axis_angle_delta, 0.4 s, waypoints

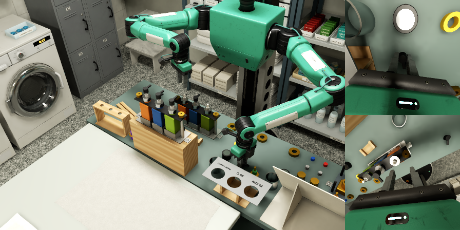R 515 -56 215, 1 2 -100, -35 -94 -2, 38. L 626 347 16, 0 0 -100, -99 17 0, 20. Base. Camera 1535 810 1162, -56 -52 -65, -64 77 -7

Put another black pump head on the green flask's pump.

right position: -2.6 -13.1 -6.6; rotation: -0.12 0.11 -0.99 5.9
left position: 0.0 0.0 0.0; gripper: 1.0
base: 0.0 0.0 0.0
